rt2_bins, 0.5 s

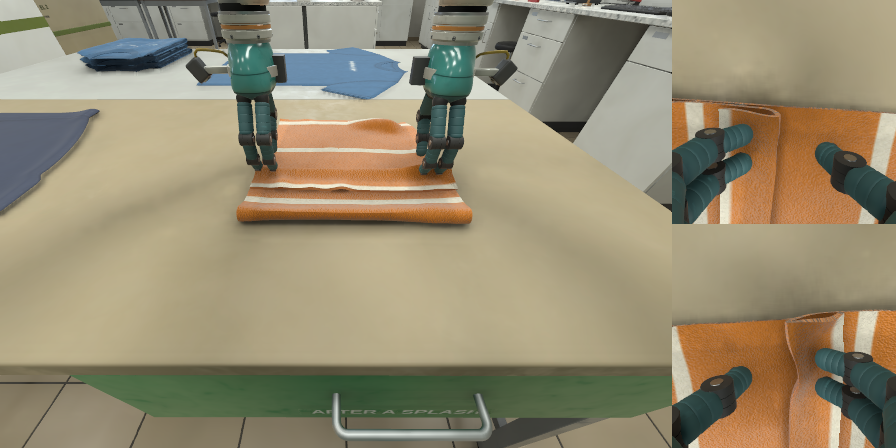R 566 -144 235, -6 0 -100, -100 -1 6, 45, tips 0 -32 145, 12 30 146, -12 30 147. L 577 108 236, -6 0 -100, 100 1 -6, 44, tips 0 31 145, 12 -30 146, -12 -31 147. Base. Head 0 43. Camera 191 0 438, 73 0 -68, 0 -100 0

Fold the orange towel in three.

0 151 128 137 128 101 128 165 128 128 128 128 128 128 128 128 128 149 128 137 128 101 128 164 128 128 128 128 128 128 128 128 128 128 128 128 128 128
